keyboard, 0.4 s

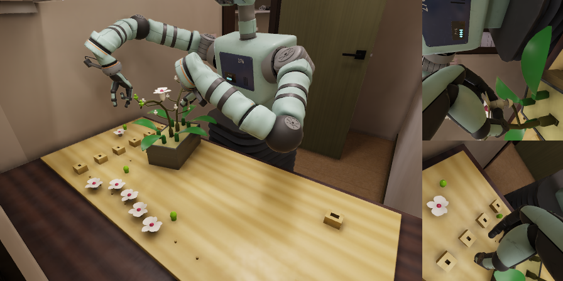R -336 292 804, -17 92 -35, 59 38 71, 17, tips 13 19 105, 12 61 105, 6 36 62. L -89 283 763, -52 79 32, -49 3 -87, 5, tips 13 -22 90, 16 -42 91, 5 -37 54. Base. Camera 474, -1 49 87, 100 3 0

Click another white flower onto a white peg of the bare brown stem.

L> d1 r9 x4
